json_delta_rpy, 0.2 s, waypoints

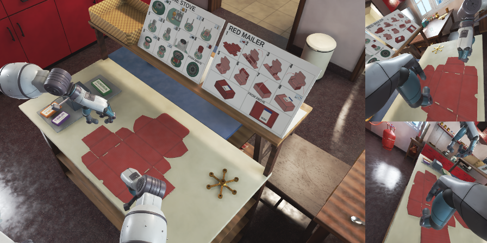R 517 -174 84, 3 14 -99, 20 97 14, 13, tips 24 33 133, 26 79 135, 8 54 93. L 595 79 243, 5 -7 -100, -69 71 -9, 13, tips 24 -33 133, 26 -79 135, 9 -54 93. Base. Camera 181 -788 1302, 47 45 -76, 69 -72 0

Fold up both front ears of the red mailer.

{"right": {"position": {"x": 0.0, "y": 0.2, "z": -13.0}, "rotation": {"roll": -0.1, "pitch": 0.0, "yaw": -0.6}, "grip": 0.07, "thumb": {"thumb_x": 0.5, "thumb_y": 3.6, "thumb_z": 0.1}, "index": {"index_x": -0.4, "index_y": -0.6, "index_z": -0.1}}, "left": {"position": {"x": -27.3, "y": 36.1, "z": -44.3}, "rotation": {"roll": -0.8, "pitch": -0.6, "yaw": -11.3}, "grip": 0.08, "thumb": {"thumb_x": 0.0, "thumb_y": -2.8, "thumb_z": -0.3}, "index": {"index_x": -0.2, "index_y": 0.5, "index_z": -0.1}, "middle": {"middle_x": -0.4, "middle_y": 0.4, "middle_z": 0.1}}, "base": {"forward": 0.3, "left": -0.1, "turn_left": 0.0}}
